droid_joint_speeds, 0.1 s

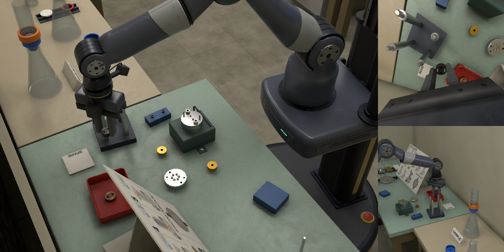R joints 1 52 56 0 72 130, 643 -8 107, 1 0 -100, -75 66 0, 27. Torso joints 420. Base. Camera 741 886 1009, -24 -66 -72, -93 36 -2

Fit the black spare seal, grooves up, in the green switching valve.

[-0.04, -0.62, 0.97, -0.01, -0.29, -1.29, 0.82, -0.001, 0.000, 0.000, 0.00]
